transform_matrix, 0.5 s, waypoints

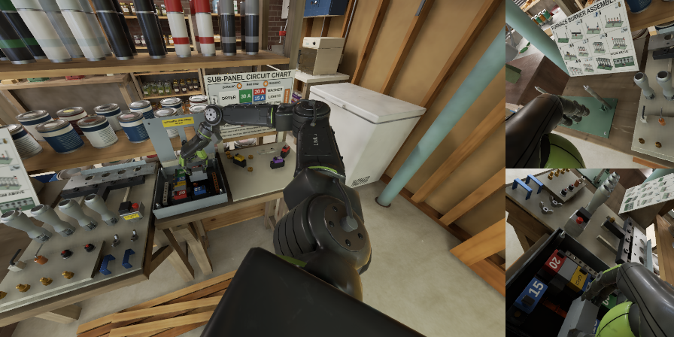R 487 -402 938, 1 -1 -100, 68 73 0, 34, tips 15 23 124, 23 72 125, 6 72 125, -10 43 56, -22 42 51. L 574 137 1146, 0 0 -100, -100 0 0, 96, tips 15 12 123, 21 -106 124, 4 -106 125, -13 -107 122, -28 -104 102. Base. Head -61 40. Camera 64 -76 1356, 37 -67 -64, -88 -48 0
right matrix: -0.729 0.684 0.007 0.487 0.684 0.729 -0.007 -0.402 -0.010 0.000 -1.000 0.938; gripper: 0.034; thumb: 0.015 0.023 0.124; index: 0.023 0.072 0.125; middle: 0.006 0.072 0.125; ring: -0.010 0.043 0.056; little: -0.022 0.042 0.051
left matrix: 0.001 -1.000 -0.002 0.574 -1.000 -0.001 0.000 0.137 0.000 0.002 -1.000 1.146; gripper: 0.096; thumb: 0.015 0.012 0.123; index: 0.021 -0.106 0.124; middle: 0.004 -0.106 0.125; ring: -0.013 -0.107 0.122; little: -0.028 -0.104 0.102
base: 0.000 0.000 0.000
head: -1.066 0.697

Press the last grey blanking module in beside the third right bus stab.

right matrix: -0.729 0.685 0.010 0.491 0.685 0.729 -0.012 -0.404 -0.016 -0.002 -1.000 0.914; gripper: 0.019; thumb: 0.018 0.054 0.114; index: 0.022 0.056 0.120; middle: 0.005 0.057 0.120; little: -0.021 0.042 0.051
